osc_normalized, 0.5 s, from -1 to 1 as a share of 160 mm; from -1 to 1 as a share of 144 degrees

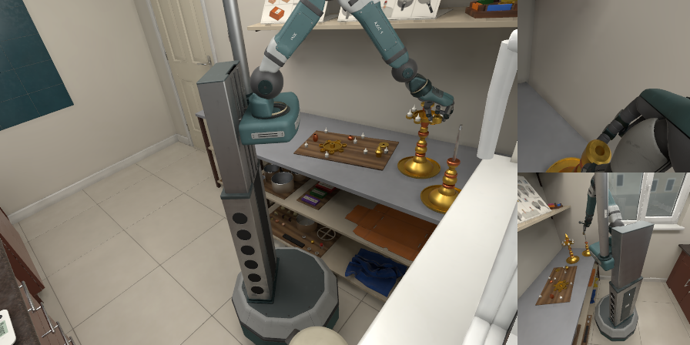R 634 59 346, 10 29 -95, 94 -34 0, 13, tips 15 28 124, 15 66 125, 6 45 63. Base. Camera 244 -1036 865, -21 82 -53, 98 15 -15

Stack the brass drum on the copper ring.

[0.152, -0.213, 0.087, 0.001, -0.001, -0.021, 1.00, 0.000, 0.000, 0.000, 0.000, 0.000, 0.000, 0.000, 0.000, 0.000, 0.000, 0.000, 0.000]
